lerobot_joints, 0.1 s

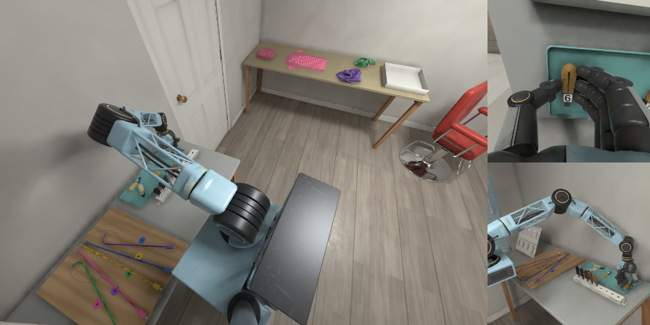R joints -1 74 -39 77 -125 -50 27, 794 -281 10, 0 2 -100, -15 99 2, 20, tips 0 -23 175, 30 21 178, 0 21 178, -30 20 178. Torso joints 698. Base. Camera -24 141 968, 28 -50 -82, -87 -49 0
{"j1.pos": -1.4, "j2.pos": 74.1, "j3.pos": -39.2, "j4.pos": 76.5, "j5.pos": -125.2, "j6.pos": -49.5, "j7.pos": 27.1, "grip.pos": 13, "thumb_x.pos": 0.0, "thumb_y.pos": -22.8, "thumb_z.pos": 175.2, "index_x.pos": 30.3, "index_y.pos": 20.8, "index_z.pos": 177.9, "middle_x.pos": 0.0, "middle_y.pos": 20.9, "middle_z.pos": 178.0, "ring_x.pos": -30.3, "ring_y.pos": 20.0, "ring_z.pos": 177.9, "t1.pos": 697.8, "forward.pos": 0.0, "left.pos": 0.0, "turn_left.pos": 0.0}

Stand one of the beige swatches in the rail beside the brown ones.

{"j1.pos": 0.9, "j2.pos": 72.8, "j3.pos": -37.9, "j4.pos": 76.4, "j5.pos": -124.3, "j6.pos": -53.5, "j7.pos": 29.7, "grip.pos": 4, "thumb_x.pos": 0.0, "thumb_y.pos": -17.9, "thumb_z.pos": 173.7, "index_x.pos": 30.3, "index_y.pos": 18.8, "index_z.pos": 177.9, "middle_x.pos": 0.0, "middle_y.pos": 18.9, "middle_z.pos": 177.4, "ring_x.pos": -30.3, "ring_y.pos": 19.2, "ring_z.pos": 177.4, "t1.pos": 697.8, "forward.pos": 0.0, "left.pos": 0.0, "turn_left.pos": 0.0}
